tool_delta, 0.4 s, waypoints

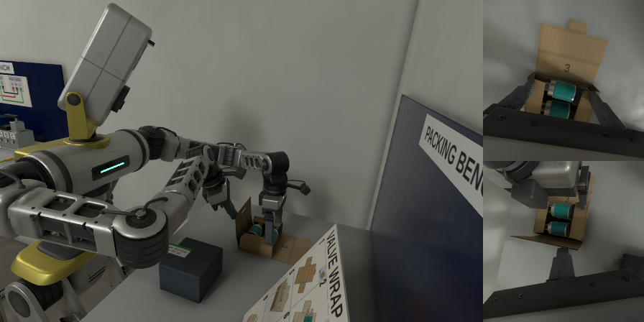R -1 422 729, 45 87 18, 5 17 -98, 0. L 124 467 733, 7 100 -2, -34 0 -94, 105. Base. Camera 1382, 2 33 94, 100 -5 0

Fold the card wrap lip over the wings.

R523514517493512484500 L499499503500499500500 B500500500
